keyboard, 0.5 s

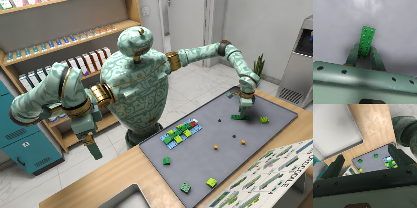R -238 390 342, -1 100 0, -36 0 93, 110. L 387 697 718, -1 100 0, 22 0 98, 30. Base. Camera 1542, -8 62 78, 99 13 0

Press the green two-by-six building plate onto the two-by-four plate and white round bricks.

L> d1 f12
